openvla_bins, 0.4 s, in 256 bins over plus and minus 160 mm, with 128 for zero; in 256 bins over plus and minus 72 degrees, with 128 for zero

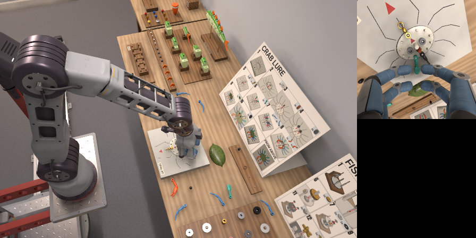R 51 109 1010, 20 50 84, 26 -86 45, 16, tips 18 -16 130, 18 16 130, -18 16 130, -18 -16 130. Camera 929, 1 -58 -82

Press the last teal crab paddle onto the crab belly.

138 147 115 125 158 173 34 128 128 128 128 128 128 128 128 128 128 128 128
